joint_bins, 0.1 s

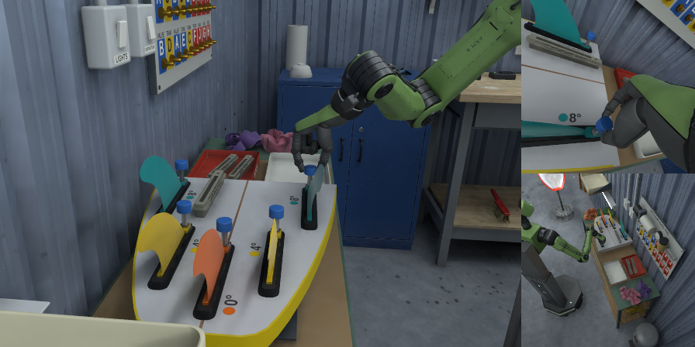R joints 9 36 109 -110 76, 443 -432 157, 0 0 -100, 20 -98 0, 9, tips 9 30 124, 20 63 126, 7 45 70, -10 42 62. Torso joints 778. Base. Camera 1127 137 485, -64 -67 -36, -73 69 1

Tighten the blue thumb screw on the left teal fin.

128 128 128 128 128 0 129 128 128 128 128 128 128 128 128 128 128 128 128 128 128 128
